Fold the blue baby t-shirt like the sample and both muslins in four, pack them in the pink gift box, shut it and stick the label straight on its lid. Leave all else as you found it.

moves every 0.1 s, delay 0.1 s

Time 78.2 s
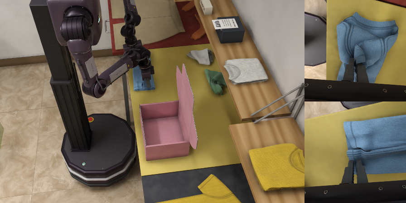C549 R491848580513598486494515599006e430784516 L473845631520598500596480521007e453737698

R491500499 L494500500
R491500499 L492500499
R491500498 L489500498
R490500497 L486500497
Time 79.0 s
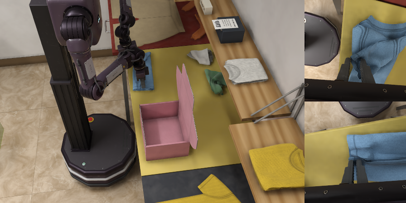C549 R484848579513598486494515599006e428783512 L465846630520598500596480521022e452737699

R493498498500500500505 L492499499500500500505
R494495497501499500500 L496495501499500500500
R495490496502497499509 L498489503498500500509
R496485494502496498500 L499482505497501500500
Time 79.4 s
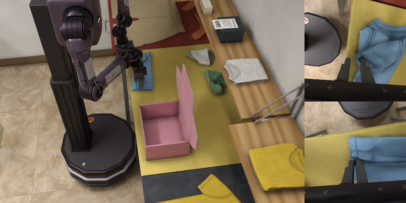C549 R481847578514598487494514599011e427783510 L461845630520598499596481521022e450737700

R497481492502496497505 L499478507497501501513
R498480491502496497500 L500478509497500501500
R499482491502495498504 L501480509497500500500
R500484492501495499500 L502484509497501501500
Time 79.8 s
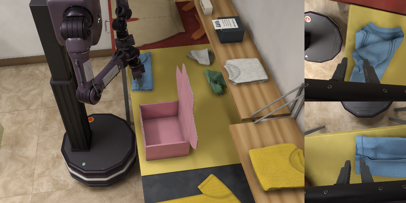C549 R480839575518598491488511599020e426781503 L461836633519598494596482521035e443729706

R500486492500495500503 L503487510497501503500
R501487492500495500500 L505489511497501503500
R501488492500494500503 L508489511498502503503
R501488491499494500500 L509489512498502503500
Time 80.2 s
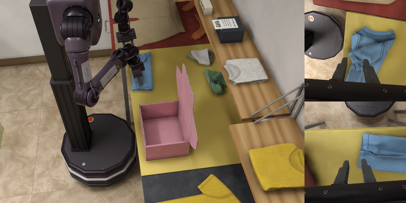C549 R481833572519598493480510598027e424780499 L463830638516598489597486521035e435722710

R501489491499494500504 L511490513498501503504
R502489491500495500500 L512492514498501503500
R503490491500495500503 L514492514497502503500
R503490491499494500500 L516493515497502503500
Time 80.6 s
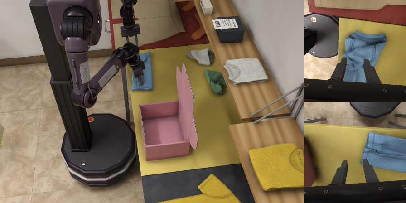C549 R482828569520598494472511595034e421779497 L468826644511598486598491518039e431718712

R503491491499494500503 L518494515498501503500
R505491490500495500500 L518496517498501503500
R505492490500495500500 L518497516498501503500
R502495494 L511498509
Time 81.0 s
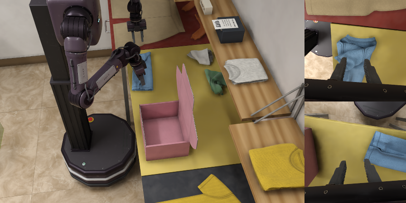C549 R484824565520598495464512592040e418779497 L476824651506598481599497516039e430716712

L503499502499501500500
hold
hold
L499499499
